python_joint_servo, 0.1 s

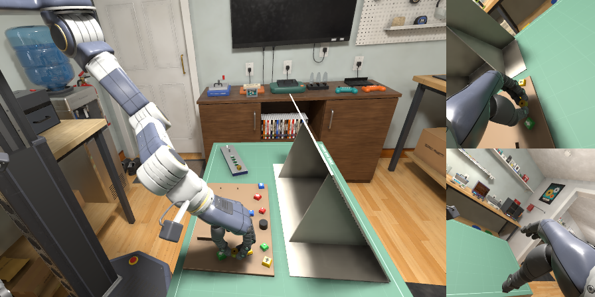R joints 60 96 -135 128 -23 -74 127, 485 -238 250, 64 -4 -77, 76 -6 64, 96, tips 15 -12 123, 21 106 124, 4 106 125, -13 107 122, -28 104 102. L joints -5 41 -45 59 -7 -77 71, 598 34 47, 0 0 -100, -91 -42 0, 7, tips 14 -36 124, 24 -58 125, 7 -58 125, -9 -41 57, -21 -40 52. Torso joints 689. Base. Camera 734 -234 471, -40 77 -49, 90 43 -7
right.servo_j([1.039, 1.679, -2.362, 2.236, -0.399, -1.290, 2.214])
right.gripper.move(0.096)
right.move_thumb(0.015, -0.012, 0.123)
right.move_index(0.021, 0.106, 0.124)
right.move_middle(0.004, 0.106, 0.125)
right.move_ring(-0.013, 0.107, 0.122)
right.move_little(-0.028, 0.104, 0.102)
left.servo_j([-0.085, 0.721, -0.777, 1.023, -0.121, -1.335, 1.235])
left.gripper.move(0.007)
left.move_thumb(0.014, -0.036, 0.124)
left.move_index(0.024, -0.058, 0.125)
left.move_middle(0.007, -0.058, 0.125)
left.move_ring(-0.009, -0.041, 0.057)
left.move_little(-0.021, -0.040, 0.052)
torso.move(0.689)
base.move(0.000, 0.000, 0.000)

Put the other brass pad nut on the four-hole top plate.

right.servo_j([1.038, 1.679, -2.362, 2.236, -0.398, -1.292, 2.213])
left.servo_j([-0.026, 0.663, -0.757, 1.139, -0.183, -1.468, 1.304])
left.gripper.move(0.000)
left.move_thumb(0.015, -0.047, 0.121)
left.move_index(0.022, -0.052, 0.123)
left.move_middle(0.006, -0.053, 0.122)
left.move_ring(-0.010, -0.041, 0.056)
left.move_little(-0.021, -0.041, 0.052)
